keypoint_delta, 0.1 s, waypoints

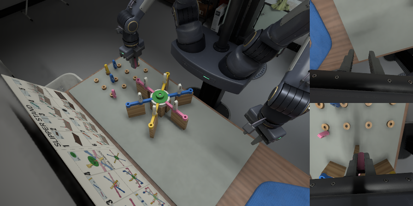R -110 630 657, 0 100 0, 67 0 74, 12. L 327 608 265, 0 100 0, -37 0 93, 32. Base. Camera 817, -2 83 56, 100 2 0

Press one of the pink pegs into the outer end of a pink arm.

R508503475507501507492501489 L500500500500500500500500500 B500500500
